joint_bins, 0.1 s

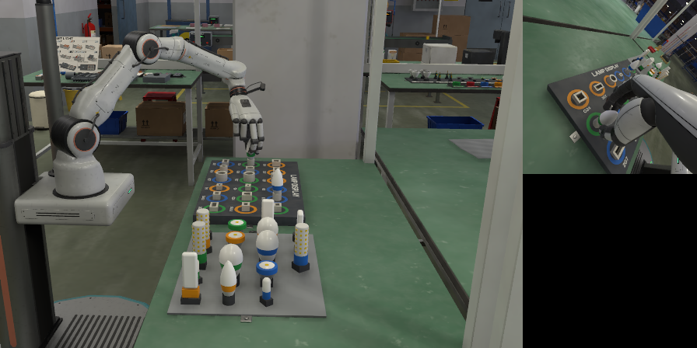R joints -46 39 73 -66 103 88, 584 351 92, -1 0 -100, 40 -92 0, 38, tips 21 37 176, 34 95 178, 9 96 178, -14 60 81, -32 59 74. Torso joints 418. Base. Camera 678 -1632 662, -3 95 -32, 100 3 1

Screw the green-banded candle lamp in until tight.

128 116 147 131 98 120 72 128 128 128 128 128 128 128 128 128 128 128 129 128 128 129 128 128 128 128
